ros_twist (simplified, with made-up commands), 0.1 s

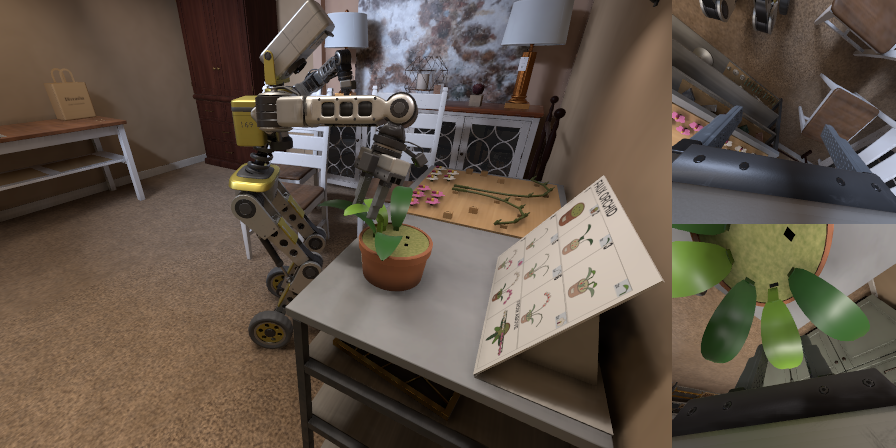R 336 -645 961, -31 -20 -93, 54 -84 0, 45. L 302 279 1045, 14 0 -99, 0 100 0, 110. Base. Camera 292 -1258 1244, -3 89 -46, 100 3 0

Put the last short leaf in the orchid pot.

right_twist: {linear: {x: 0.003, y: -0.006, z: -0.055}, angular: {x: 0.00, y: 0.00, z: 0.00}}
right_gripper: {position: 0.036}
left_twist: {linear: {x: 0.000, y: 0.000, z: 0.000}, angular: {x: 0.00, y: 0.00, z: 0.00}}
left_gripper: {position: 0.110}
cmd_vel: {linear: {x: 0.000, y: 0.000}, angular: {z: 0.00}}
